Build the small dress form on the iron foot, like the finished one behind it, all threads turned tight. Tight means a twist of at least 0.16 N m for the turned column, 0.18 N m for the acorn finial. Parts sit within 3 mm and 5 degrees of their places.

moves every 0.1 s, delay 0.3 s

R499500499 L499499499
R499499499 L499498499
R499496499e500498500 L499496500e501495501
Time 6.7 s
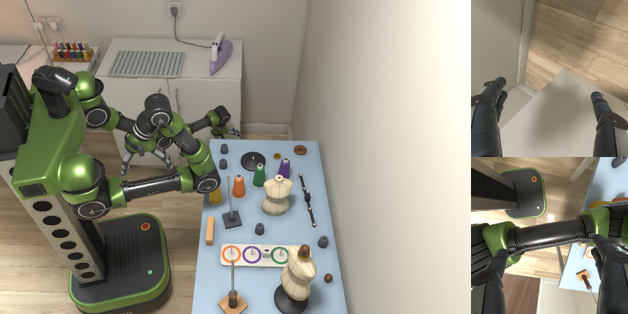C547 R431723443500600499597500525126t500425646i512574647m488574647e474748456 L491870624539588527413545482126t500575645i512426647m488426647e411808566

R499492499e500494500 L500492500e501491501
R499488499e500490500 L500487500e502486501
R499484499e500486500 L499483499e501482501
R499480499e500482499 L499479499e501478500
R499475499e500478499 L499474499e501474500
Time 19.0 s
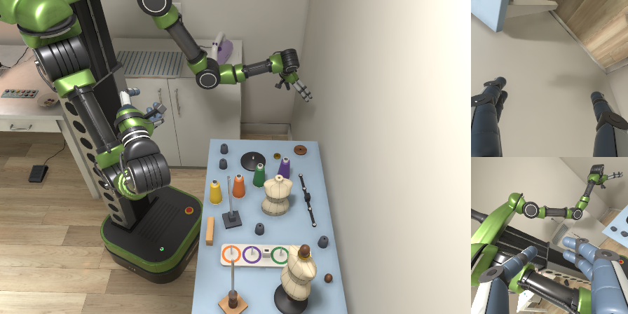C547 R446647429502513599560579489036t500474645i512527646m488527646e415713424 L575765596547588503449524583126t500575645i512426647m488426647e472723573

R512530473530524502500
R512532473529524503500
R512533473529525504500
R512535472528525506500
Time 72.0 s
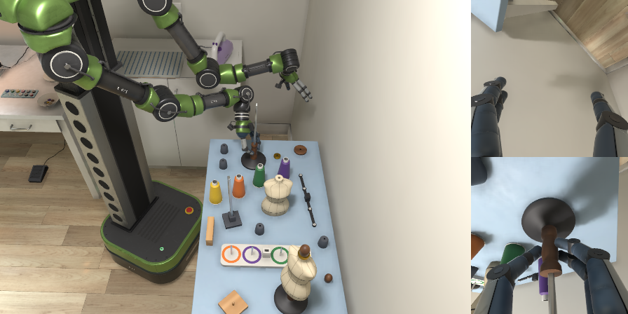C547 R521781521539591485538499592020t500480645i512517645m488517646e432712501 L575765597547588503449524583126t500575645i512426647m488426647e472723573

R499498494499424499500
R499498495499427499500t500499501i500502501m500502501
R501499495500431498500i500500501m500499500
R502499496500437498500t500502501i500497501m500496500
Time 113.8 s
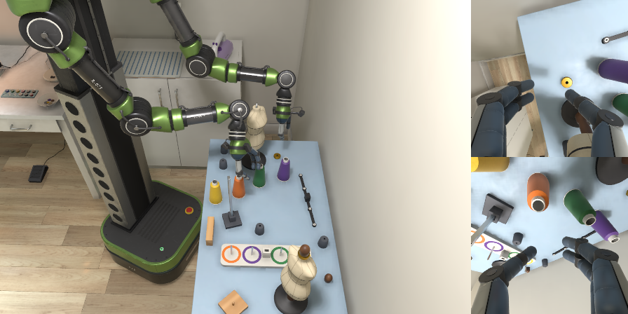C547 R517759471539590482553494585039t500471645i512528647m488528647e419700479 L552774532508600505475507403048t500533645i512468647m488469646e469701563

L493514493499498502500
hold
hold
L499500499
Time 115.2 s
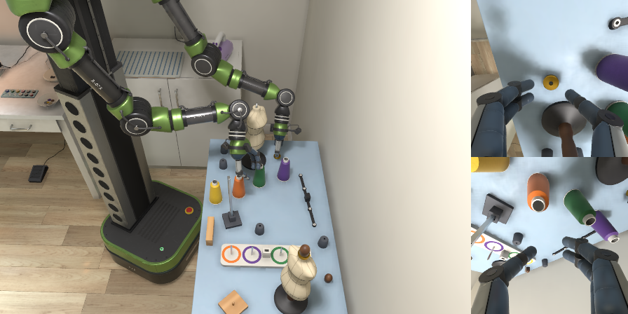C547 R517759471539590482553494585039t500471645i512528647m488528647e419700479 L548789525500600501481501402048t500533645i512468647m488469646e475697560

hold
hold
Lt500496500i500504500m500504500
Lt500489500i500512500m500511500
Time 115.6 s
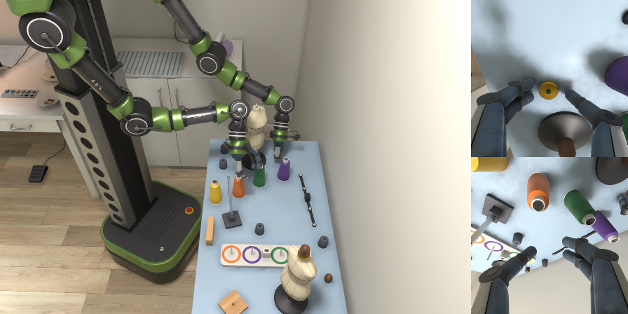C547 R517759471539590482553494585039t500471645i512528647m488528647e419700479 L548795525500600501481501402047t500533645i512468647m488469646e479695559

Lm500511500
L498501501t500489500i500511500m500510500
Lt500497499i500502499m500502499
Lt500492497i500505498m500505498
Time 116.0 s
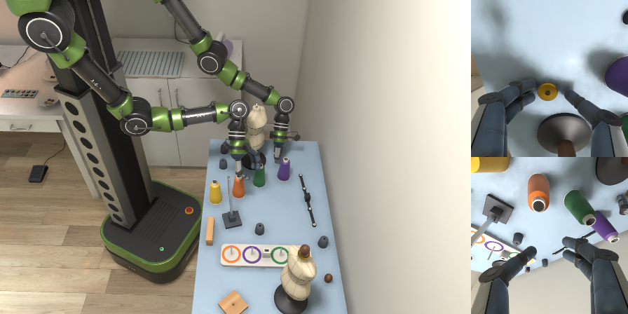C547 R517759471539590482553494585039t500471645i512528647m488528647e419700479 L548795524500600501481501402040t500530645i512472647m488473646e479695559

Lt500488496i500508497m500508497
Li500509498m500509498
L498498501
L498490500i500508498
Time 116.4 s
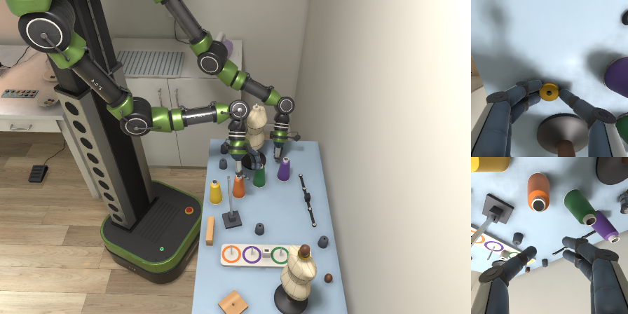C547 R517759470539590482553494585039t500471645i512528647m488528647e419700479 L548796524500600501481501402026t500523644i512480646m488480646e479695559

L498481500
L499473500
L498471500
L498476500
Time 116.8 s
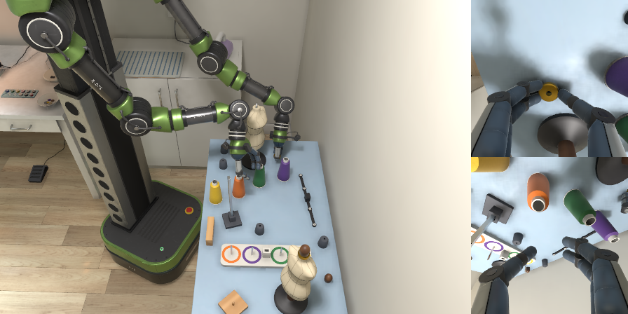C547 R517759471539590482553494585039t500471645i512528647m488528647e419700479 L548795525500600501481501402023t500521644i512481646m488480646e479695559

L498483500
hold
L499495500
hold
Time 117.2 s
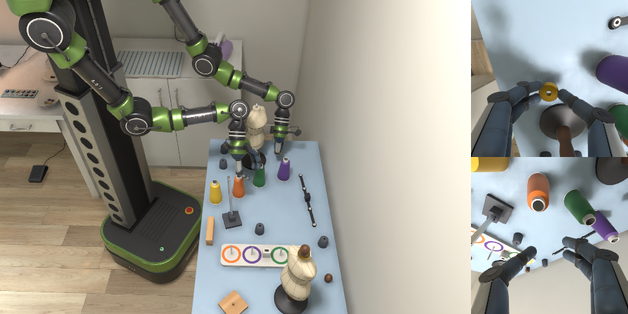C547 R517759471539590482553494585039t500471645i512528647m488528647e419700479 L548787525500600501481501402023t500521644i512481646m488480646e473698560

hold
hold
L500489502500498501500
L501478504500495503500
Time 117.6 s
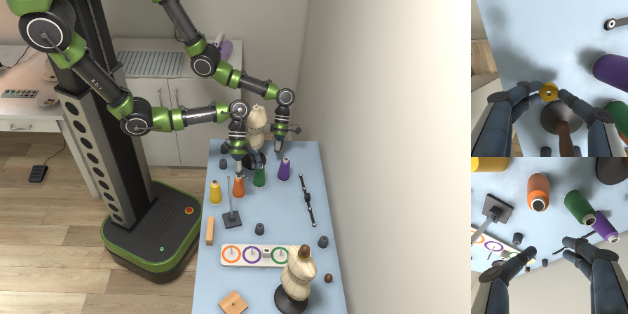C547 R517759471539590482553494585039t500471645i512528647m488528647e419700479 L548785525500600501481501402023t500521644i512481646m488480646e472699560

L502462507501492504500
L502450509501490506500
L501440510502489506500
L500434510502489506500
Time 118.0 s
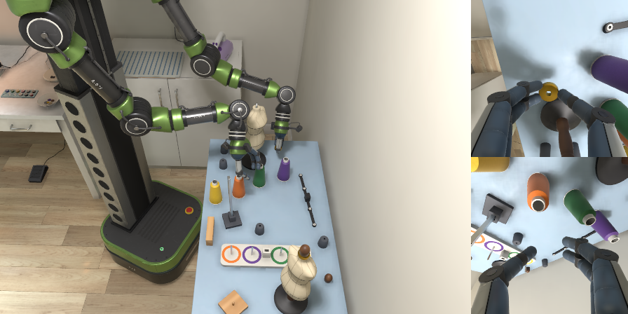C547 R517759471539590482553494585039t500471645i512528647m488528647e419700479 L549782526498600501484501401023t500521644i512481646m488480646e472699561

L498430510503489505500
L495429509503489504500
L491429508504489503500
L488429506504489502500
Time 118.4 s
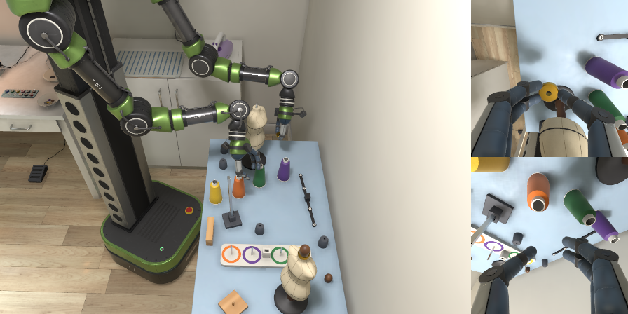C547 R517759471539590482553494585039t500471645i512528647m488528647e419700479 L549761529492600502497502400023t500521644i512481646m488480646e470700562

L484429504504490501500
L480430502504490500500
L475431499504490499500
L471434496504490499500
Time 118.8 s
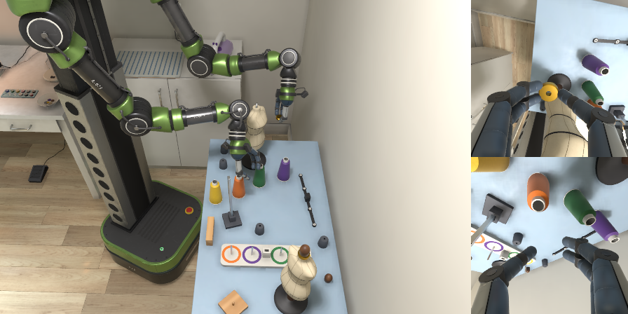C547 R517759471539590482553494585039t500471645i512528647m488528647e419700479 L547742531489599505507505400023t500521644i512481646m488480646e468701563

L466437490503490497500
L461443484501489496500m500509497
L456456476499488494500
L455471472497487494500
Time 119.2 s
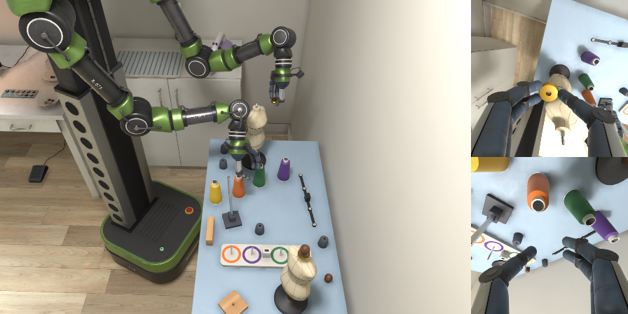C547 R517759471539590482553494585039t500471645i512528647m488528647e419700479 L540721531490599507518509402023t500521644i512481646m488480646e467701562

L463489474496487494500
L474501481495488494500
L485507488496491496500
L491507494497494497500
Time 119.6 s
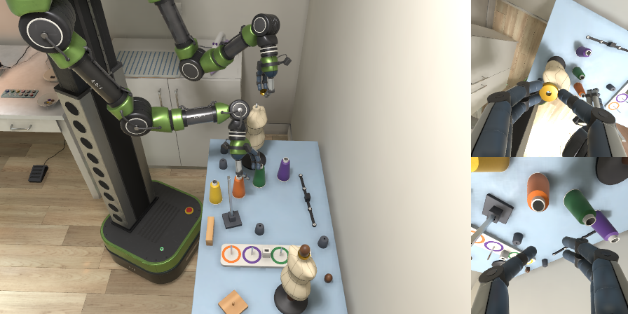C547 R517759471539590482553494585039t500471645i512528647m488528647e419700479 L526707523496600505533506406023t500521644i512481646m488480646e459704560

hold
L497502499
hold
hold
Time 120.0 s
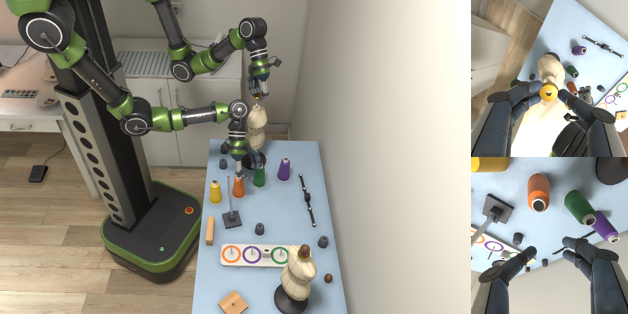C547 R517759471539590482553494585039t500471645i512528647m488528647e419700479 L523710520499600501541501409023t500521644i512481646m488480646e452706561

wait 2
L499506499
L499512499
L498518499
L498520499
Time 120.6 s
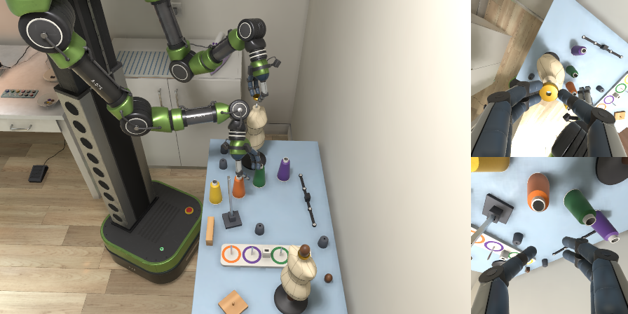C547 R517759471539590482553494585039t500471645i512528647m488528647e419700479 L523710520500600501541501409023t500521644i512481646m488480646e452706562

L498520499
L499517499
L498513500
L499509500
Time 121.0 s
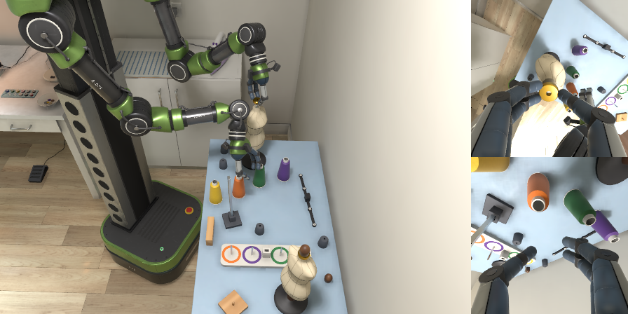C547 R517759471539590482553494585039t500471645i512528647m488528647e419700479 L522715520499600501541501409023t500521644i512481646m488480646e448707563

hold
hold
hold
hold
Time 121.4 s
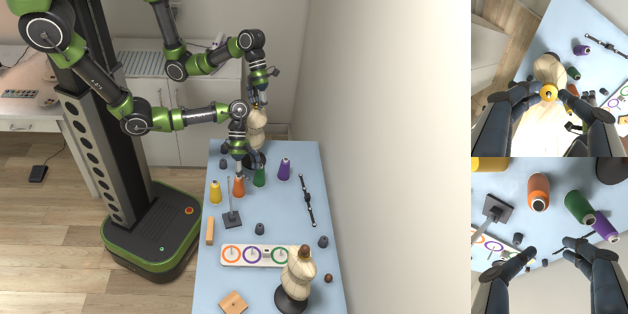C547 R517759471539590482553494585039t500471645i512528647m488528647e419700479 L522720520499600501541501409023t500521644i512481646m488480646e446707564

Lt500493498i500506498m500507497
L498498500t500498499i500502499m500503499
L498495500t500501500i500499500m500499500
L498490500t500502500i500498500m500498500
L499480499t500503500i500497500m500496500
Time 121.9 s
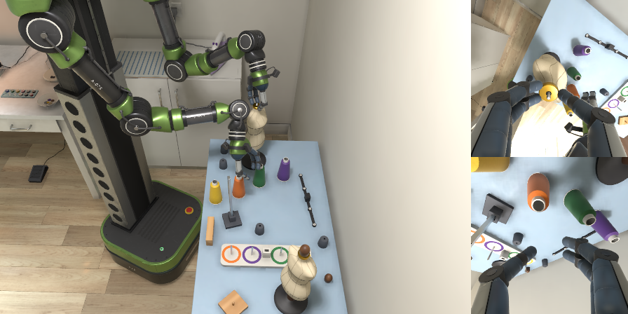C547 R517759471539590482553494585039t500471645i512528647m488528647e419700479 L523720520500600501541501409023t500521644i512481646m488480646e446707564

L499471500499500500500t500504500i500496500m500496500
L499467502495500502500t500505500i500492500m500493500
L500471507489500505500t500504501
L504483520482498509500t500503501
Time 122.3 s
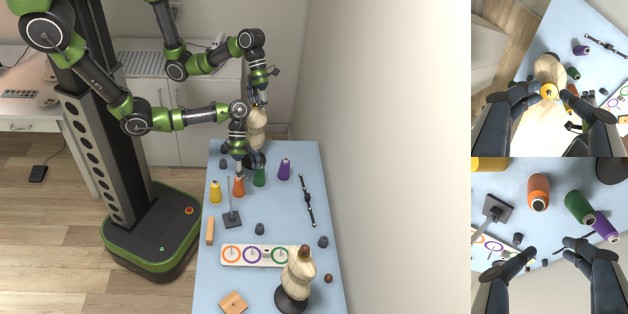C547 R517759471539590482553494585039t500471645i512528647m488528647e419700479 L522717520500600501541501409030t500525644i512478646m488477646e449707563

L509496534477496512500t500502501m500498501
L513510550474493513500
L516519560474490513500t500501500
L516527565476487512500
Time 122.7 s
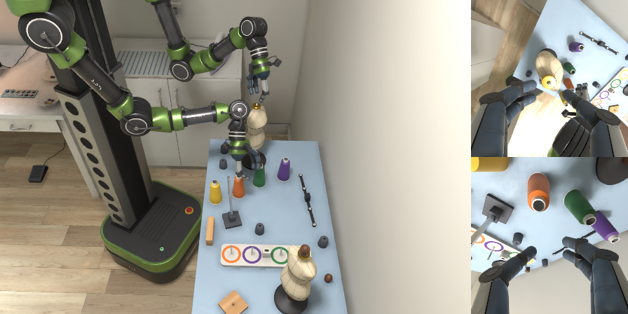C547 R517759470539590482553494585039t500471645i512528647m488528647e419700479 L523709521496600492541494409040t500529645i512472646m488472646e452706563

L515531566478486510500
L514535564479484508500
L512537564480483507500
L510539563481482506500
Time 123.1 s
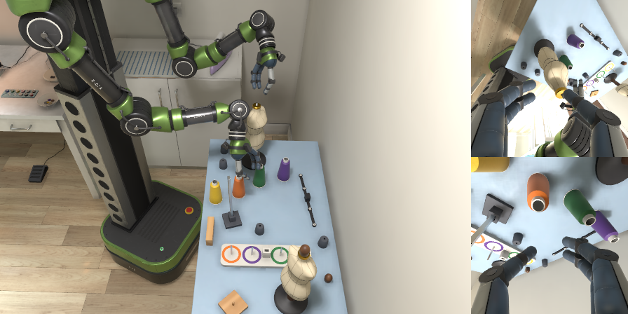C547 R517759471539590482553494585039t500471645i512528647m488528647e419700479 L527713537484592464551477417042t500530645i512471646m488471647e451707570

L508540563482481504500
L506542562483480503500
L504543561484479502500
L502544560485479501500
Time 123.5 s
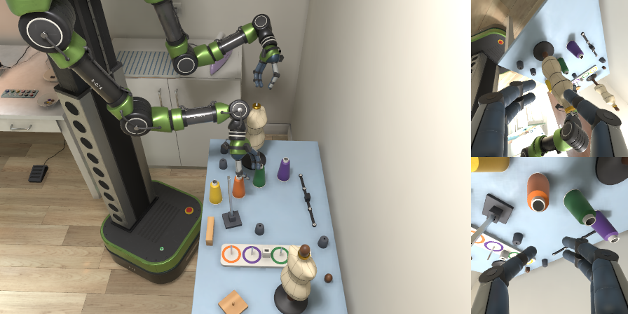C547 R517759471539590482553494585039t500471645i512528647m488528647e419700479 L532726559486578439569464437043t500531645i512471646m488471647e448707577

L500544559486478501500
L499545559487477500500
L498545559488476500500
L497545559490475500500
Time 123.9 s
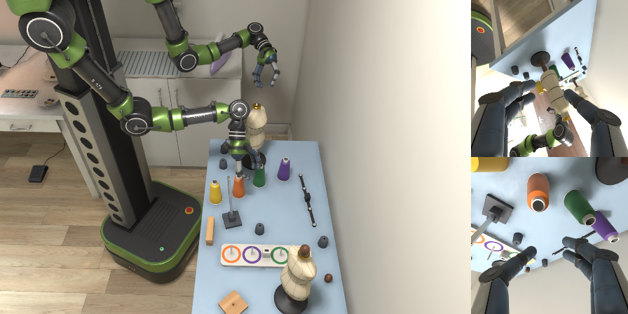C547 R517759471539590482553494585039t500471645i512528647m488528647e419700479 L535739578499565424581456462043t500531645i512471646m488471647e448707581

L495545558491475500500
L494543556493475500500
L493540552495476501500
L493533544497479501500
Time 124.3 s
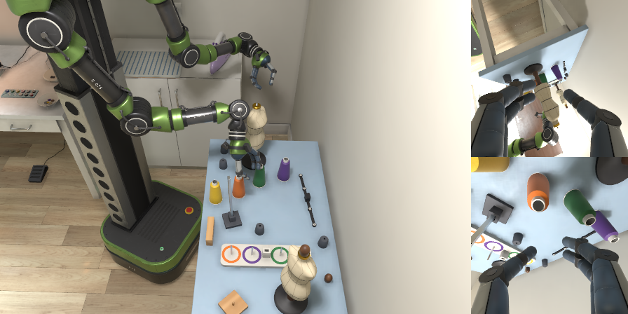C547 R517759471539590482553494585039t500471645i512528647m488528647e419700479 L535753597520554418588453490043t500531645i512471646m488471647e449705588

L494526535498484502500
L495516522499490501500
hold
L498503504
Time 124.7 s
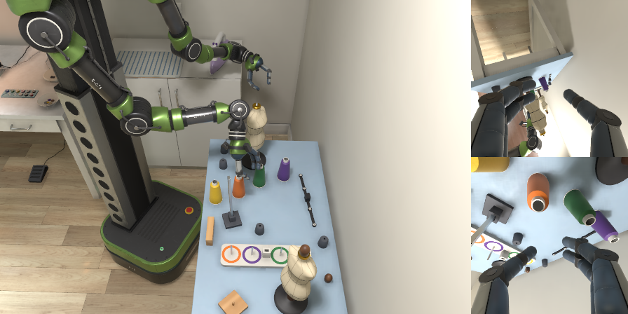C547 R517759471539590482553494585039t500471645i512528647m488528647e419700479 L534765613539549422587453515043t500531645i512471646m488471647e450703595

hold
hold
hold
hold
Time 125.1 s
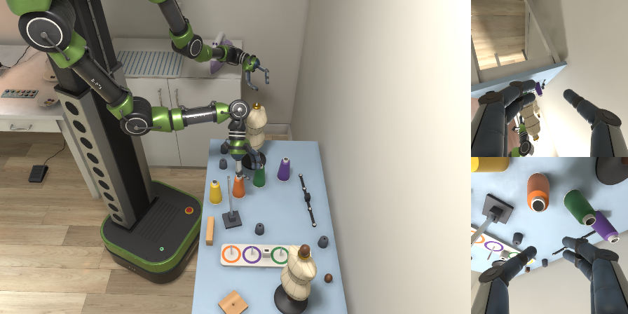C547 R517759471539590482553494585039t500471645i512528647m488528647e419700479 L533769617544548424587454521043t500531645i512471646m488471647e451703597

B503496503
B508490507
B515483512
B521476517
B527469522
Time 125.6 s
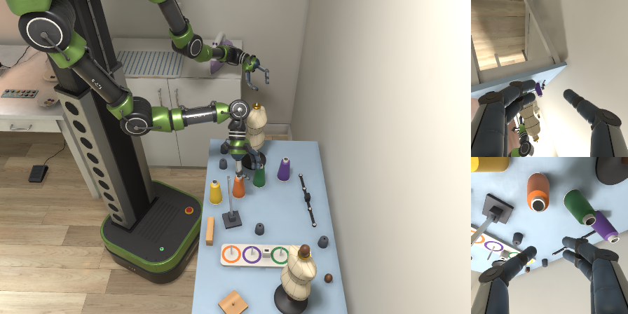C547 R517759471539590482552494585039t500471645i512528647m488528647e420700478 L533769617544549424586454521043t500531645i512471646m488471647e451703596

L500498497 B532463527
B536459530
B540455533
B543451536
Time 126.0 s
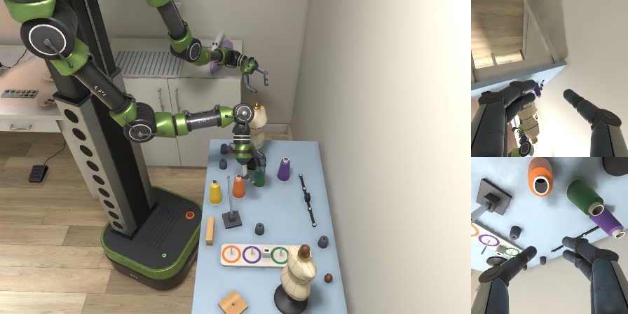C547 R524759464540590484547494588039t500471645i512528647m488528647e427700463 L532769611548549427585454526043t500531645i512471646m488471647e450703583

B546449539
B547447540
B548446540
B548446540
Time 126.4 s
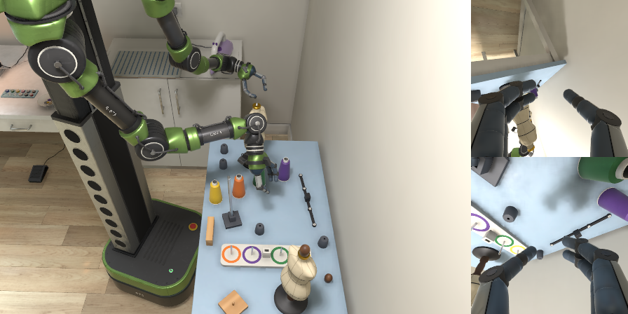C547 R535759454542590488540494592039t500471645i512528647m488528647e437700448 L530769601554549431583454533043t500531645i512471646m488471647e451703569

R499499500500500499500 B548447539
R499499500 B546449537
B542452535
B539457533
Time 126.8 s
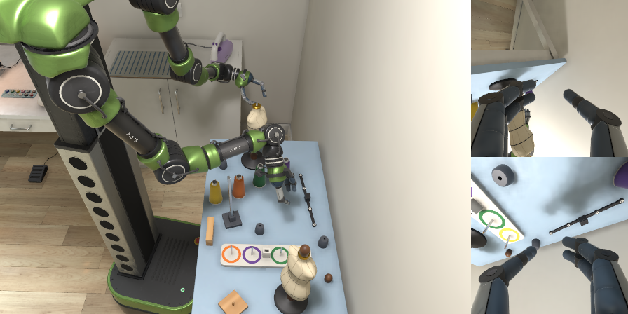C547 R553759441543590494528494596039t500471645i512528647m488528647e460700420 L529769586563549439578454543043t500531645i512471646m488471647e456703542

B535461529
B530466525
B524471521
B518478516
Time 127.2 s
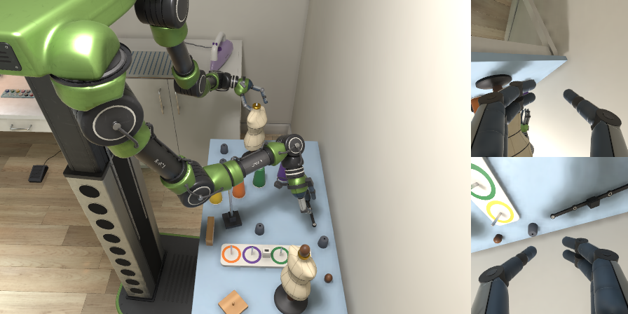C547 R569759433544590498518493598039t500471645i512528647m488528647e476700403 L530769575568549446573454551043t500531645i512471646m488471647e461703525

B513485511
B507493506
hold
hold
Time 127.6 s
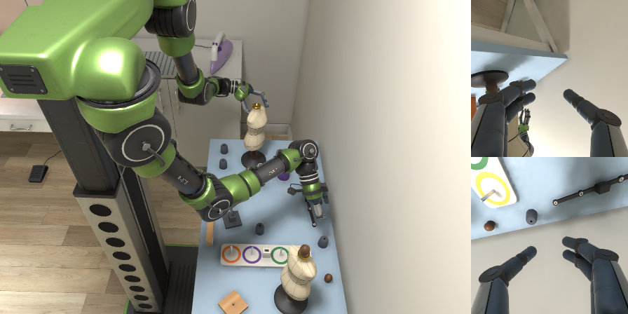C547 R578759429544590501512493599039t500471645i512528647m488528647e485701395 L531769569571549450570454555043t500531645i512471646m488471647e464703516

hold
hold
hold
hold
